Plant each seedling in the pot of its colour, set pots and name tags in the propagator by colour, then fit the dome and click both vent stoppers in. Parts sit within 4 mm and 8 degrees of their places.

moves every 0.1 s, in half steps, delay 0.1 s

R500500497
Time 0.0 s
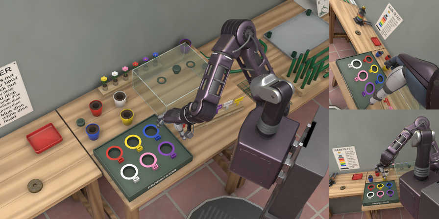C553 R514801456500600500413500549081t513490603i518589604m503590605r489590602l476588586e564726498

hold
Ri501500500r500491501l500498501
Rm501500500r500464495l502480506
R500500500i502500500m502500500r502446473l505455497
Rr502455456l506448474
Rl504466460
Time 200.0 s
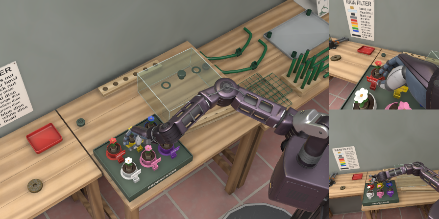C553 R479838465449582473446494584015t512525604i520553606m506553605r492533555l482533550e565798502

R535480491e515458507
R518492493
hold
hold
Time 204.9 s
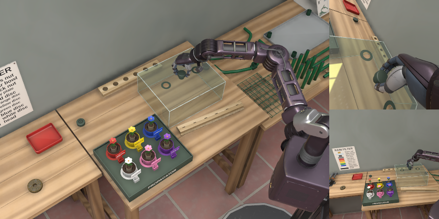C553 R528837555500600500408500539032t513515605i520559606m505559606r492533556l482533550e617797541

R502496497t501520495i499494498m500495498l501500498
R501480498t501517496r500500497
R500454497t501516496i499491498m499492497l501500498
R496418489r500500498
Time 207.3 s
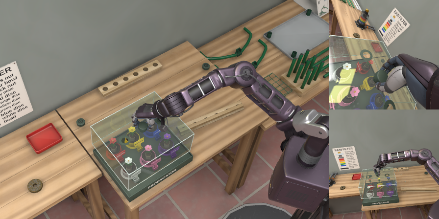C553 R490819472494600503407493535029t512519604i520560605m505560605r491536547l482535542e574774498

hold
R501498498
hold
hold
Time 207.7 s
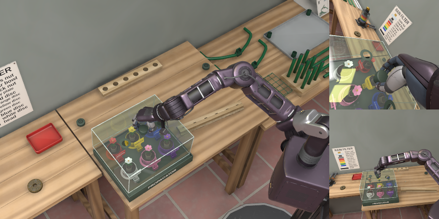C553 R490821472493600503407493535028t512519604i520560605m505560605r491536547l482535542e574775498

R502504497500500503500
R504508495500502503500e501494498
R502514497500502503500
R505512496
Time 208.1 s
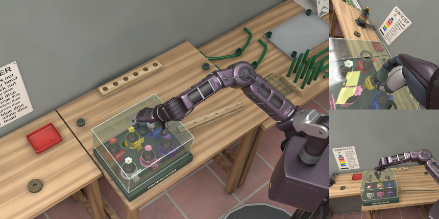C553 R490822472492600503407492536028t512519604i520560605m505560605r491536547l482535542e574774498

R514510498
R523506500
R516506499500500497500
R503508500499500494500
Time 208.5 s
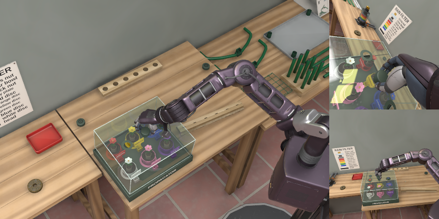C553 R493825472492600503407492536028t512519604i520560605m505560605r491536547l482535542e575774500

R493512499498500493500
R490512500498500493500
R487510500498500493500
R484508501499500494500
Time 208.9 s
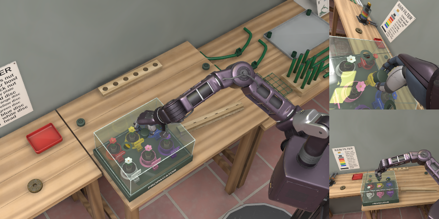C553 R491827473497600501407497536029t512519604i520560605m505560605r491536547l482535542e573777499

hold
R495500496
hold
R501498498
hold
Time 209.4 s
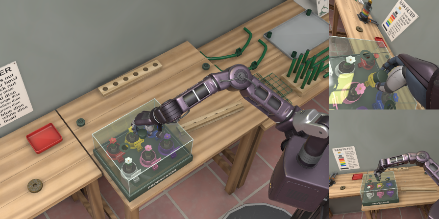C553 R489828473498600501407498536029t512518604i520560605m505560605r491536547l482535542e571778498

Rt500508498i499495499m500496499
Rt499500500i500499500m500499500
Rt500498500i500502500m500502500
Rt500496500i500505500m500504500
Rt501490500i500511500m500511500r500500501l500500501
Ri500509500r500499505l500499502
Rt500494500m500506500r500499504l500498505
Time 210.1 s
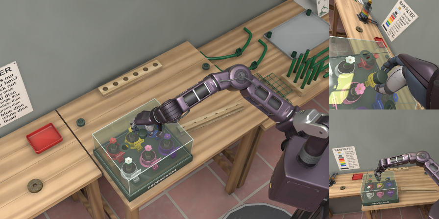C553 R489828473498600501407498536047t513510605i520569606m505569605r492535548l482535543e571778498

Rt500498500i500501500l500499503
Rm501500500r500498503
Rr500498503l501500501
R502488497
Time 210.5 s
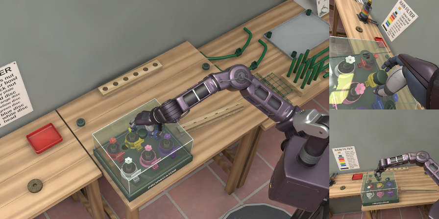C553 R489828473498600501407498536050t513508605i520571606m505571605r492533553l482533546e571778498

R502468497r500500502l500500501
R508458509500502500500l500500501
R521468529500504500500l500500501
R538488559497508500500r500501501l500500501
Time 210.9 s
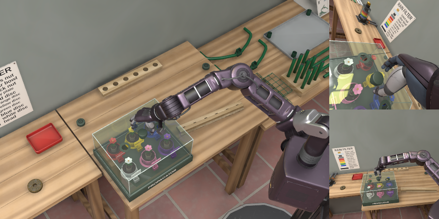C553 R491822475498600501407498537050t513508605i520571606m506570605r492533554l482533548e573776499

R554506590497512500500l500500501
R567518613496514502500l500500501e570496587
R574524623498516503500
R577524626496516502500l501500501
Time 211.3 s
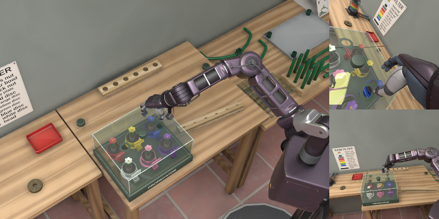C553 R502825495497600499411498545050t513508605i520571606m506570605r492534555l482533549e586775515

R577522626497516500500
R579524630497518500500
R579524630499518502500
R578524628497516500500e591552565
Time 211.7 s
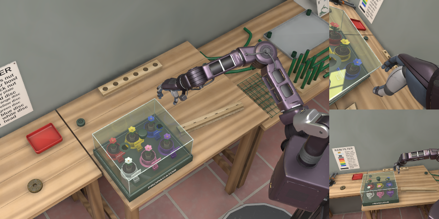C553 R517830520495600497416498555050t513508605i520571606m506570605r492534555l482533550e603780530

R576524627497516500500
R575526629497518500500
R578524628499518502500e585560538
R578524628499516502500
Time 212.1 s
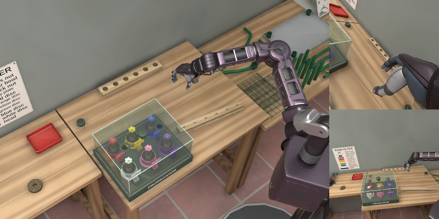C553 R531835545494600495423498564050t513508605i520571606m506570605r492534555l482533550e620791540

R578524628499516502500
R577524630497518500500
R576526627497518500500
R576530627499516502500
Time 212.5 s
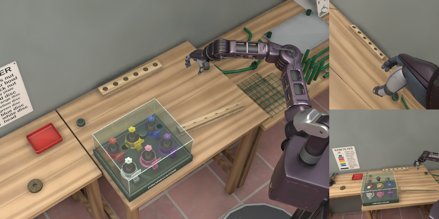C553 R546840570493600494430499572050t513508605i520571606m506570605r492534555l482533550e632800543

R575534626499516502500
R569542617499516502500
R560550599499514502500
R542554570499510502500
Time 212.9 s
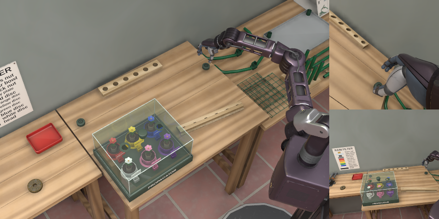C553 R559848593491599493438500578050t513508605i520571606m506570605r492534555l482533550e636806544

R522552537
R507538511
R501520498
hold
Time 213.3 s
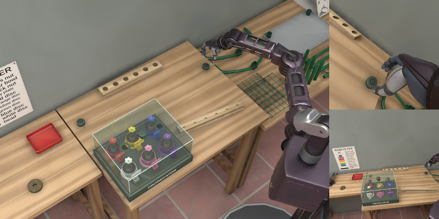C553 R562856598490599492439500580050t513508605i520571606m506570605r492534555l482533550e636808544

hold
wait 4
R497498498
hold
R500498497
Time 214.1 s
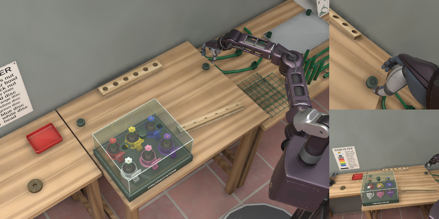C553 R561856598490599493440500580050t513508605i520571606m506570605r492534555l482533550e635808544

hold
hold
R500524497t500503500i500499500m500498500
R498548496500502500500t500509500i500497500m500496500r500500499l500500499
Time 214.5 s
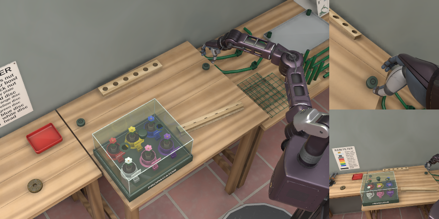C553 R561857598490599493440500580050t513508605i520570606m506570605r492534555l482533550e635808544

R498566496t500503500i500499500m500498500r500500501l500500501
R496560495t500499500m499500500r500500501
R498538496m500501500
Rm500501500
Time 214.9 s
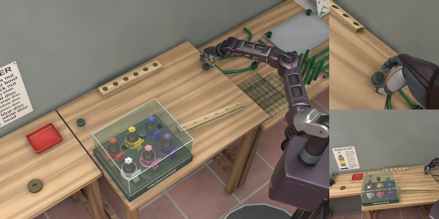C553 R561868598490599493440500580046t513510605i520569606m505568605r492534556l482533550e634811544

R500500497r500500499
hold
hold
Rt500505500i500496500m500495500
hold
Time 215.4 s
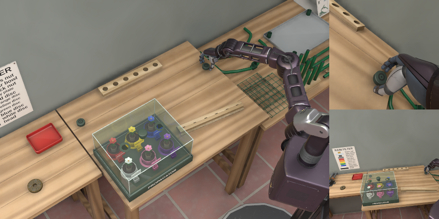C553 R561868598490599493440500580046t513510605i520569606m505568605r492534555l482533550e634811544

Rt500505500i500495500m500495500
Rt500504500i500495500m500495500
Rt500504500i500494500m500495500
Rt500504500i500494500m500495500
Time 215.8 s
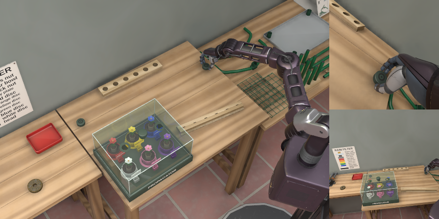C553 R561868598490599493440500580033t513516605i520562606m505561605r492534555l482533550e634811544

Rt500505500i500494500m500495500
Rt500501500i500498500m500499500
Rt500507499i500496499m500498499l500500499
R501500498t501513497i499494498m500496498r500500498l500500498
Rt501517496i499492498m500493498
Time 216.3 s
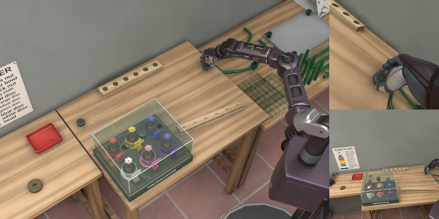C553 R561868598490599493440500580030t512517605i520559606m505559605r492534555l482533550e634811544

Rr500500497l501500498
R499488494i499491498m500492498l501500498
R496468489r500500498
R486446469500498500500r500500498l500500498
